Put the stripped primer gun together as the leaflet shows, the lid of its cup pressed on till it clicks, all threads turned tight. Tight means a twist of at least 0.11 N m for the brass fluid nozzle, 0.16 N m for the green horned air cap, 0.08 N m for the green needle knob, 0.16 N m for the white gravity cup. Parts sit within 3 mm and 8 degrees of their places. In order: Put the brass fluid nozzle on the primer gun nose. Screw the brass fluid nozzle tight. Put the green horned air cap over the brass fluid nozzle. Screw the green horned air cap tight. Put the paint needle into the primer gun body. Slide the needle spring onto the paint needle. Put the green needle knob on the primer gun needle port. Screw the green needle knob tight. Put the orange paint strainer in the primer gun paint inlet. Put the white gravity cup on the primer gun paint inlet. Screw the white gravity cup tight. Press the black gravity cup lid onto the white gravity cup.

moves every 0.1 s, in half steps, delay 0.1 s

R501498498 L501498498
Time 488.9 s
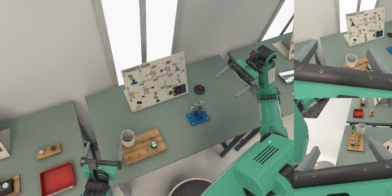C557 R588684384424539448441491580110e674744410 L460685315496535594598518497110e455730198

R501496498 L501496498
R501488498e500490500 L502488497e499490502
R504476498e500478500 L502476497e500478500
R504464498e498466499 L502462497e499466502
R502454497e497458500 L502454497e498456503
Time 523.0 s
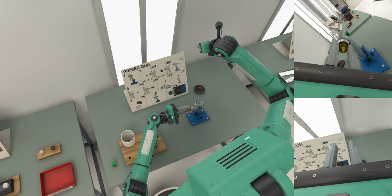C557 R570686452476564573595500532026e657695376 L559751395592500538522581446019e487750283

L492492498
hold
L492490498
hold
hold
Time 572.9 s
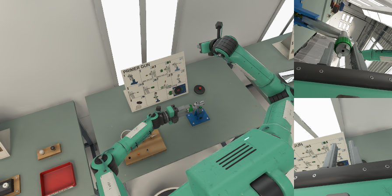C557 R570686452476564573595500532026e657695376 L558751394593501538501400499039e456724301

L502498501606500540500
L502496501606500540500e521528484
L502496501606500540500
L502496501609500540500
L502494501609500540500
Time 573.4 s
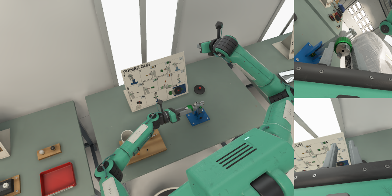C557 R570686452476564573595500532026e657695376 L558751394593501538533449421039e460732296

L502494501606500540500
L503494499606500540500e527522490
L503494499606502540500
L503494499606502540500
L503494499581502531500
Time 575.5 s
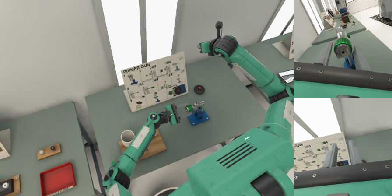C557 R570686452476564573595500532026e657695376 L559751395592500538537527411048e465737292

L498498496398500460500
L499498497398500460500e480468523
L499498497398500460500
L500498496398500460500
L499500495398500460500
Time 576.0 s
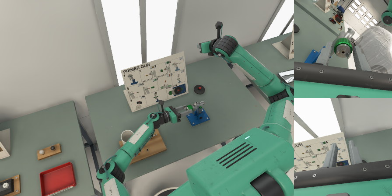C557 R570686452476564573595500532026e657695376 L559751395593500538528433431048e460730297

L498498496398500460500
L498498496398500460500
L499498497398500460500
L499498497398500460500e490462525
L499498497398500460500
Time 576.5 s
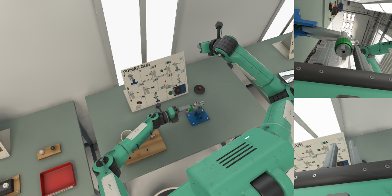C557 R570686452476564573595500532026e657695376 L559751395593500538493402516048e456722302

L499500497397500462500
L500500496397500462500
L500498496400500461500
L499498495398500460500
L499498497398500460500
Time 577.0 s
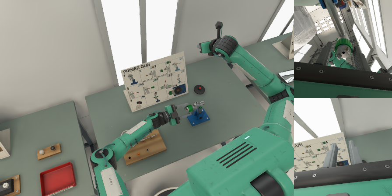C557 R570686452476564573595500532026e657695376 L559751395593500538465463586048e455714307

L499496497400500461500
L500498496400500461500e505462524
L499498495398498460500
L499498497398498460500
L499498497400500461500
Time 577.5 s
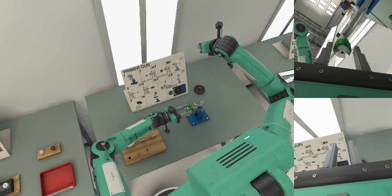C557 R570686452476564573595500532026e657695376 L559751395592500539469560574048e455705312

L500498496400500461500
L500498496398500460500e515466522
L499500497401500459500
L499498497405500461500
L498498496436500475500
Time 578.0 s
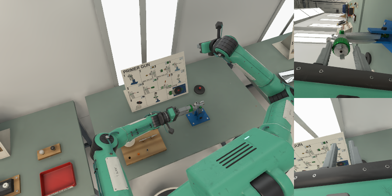C557 R570686452476564573595500532026e657695376 L559751395593500538502600495048e458697317

L499498497475500490500
hold
L499498497500500500500
L500498496500500500460
L500498496500500500460
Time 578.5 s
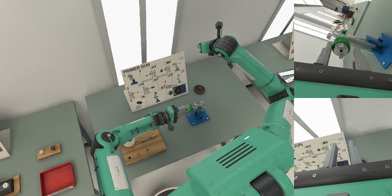C557 R570686452476564573595500532026e657695376 L559750395593500538507598484039e458696317

L500506493499500502461
hold
L500506493505500503500
L501506494538500518500e504508498
L501504494578500533500
L501506494599500541500
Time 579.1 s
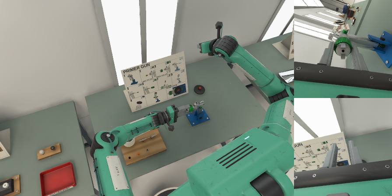C557 R570686452476564573595500532026e657695376 L559750395592500538499600502039e457698316

L501506494604500544500
L501506494604500544500e496530486
L501506494605502542500
L501506494604502544500
L501506494604500544500
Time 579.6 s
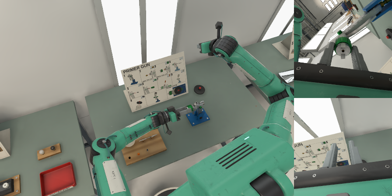C557 R570686452476564573595500532026e657695376 L559750395592500538467550580039e455706312

L501506494605500542500
L503506495607500543500
L502506497606500545500
L502506497604500544500
L502504497602500543500e508528486
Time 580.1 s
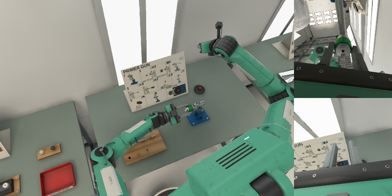C557 R570686452476564573595500532026e657695376 L559750395592500538467451581039e455716306

L502504497603500541500
L502504497605500542500
L502504497605500542500
L504502498605500542500
L504502498607500543500
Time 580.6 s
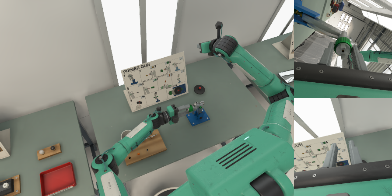C557 R570686452476564573595500532026e657695376 L559751395593500538498400504039e457724301

L503502499607500543500e518530485
L503500499606500540500
L504500498606500540500
L504500498608500541500
L504498498608500541500
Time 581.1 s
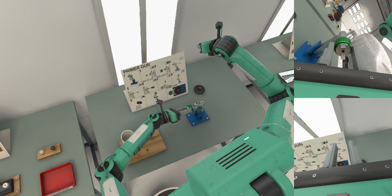C557 R570686452476564573595500532026e657695376 L558751395592501538532444423039e461732296

L504498498608502541500e528524488
L504498498605502542500
L504498498603502541500
L504498498606502540500
L504496498602502540500
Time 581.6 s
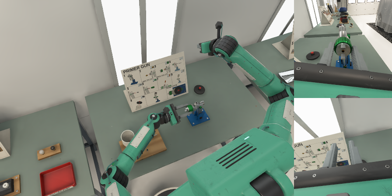C557 R570686452476564573595500532026e657695376 L558751395592501538534542416039e467739291

L505498496567500527500
L505498496529500510500
hold
hold
L500498496500500500500
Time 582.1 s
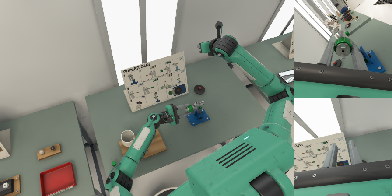C557 R570686452476564573595500532026e657695376 L558751395592500538525576440039e469741290

hold
hold
hold
L499498497
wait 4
L499498497500500500510
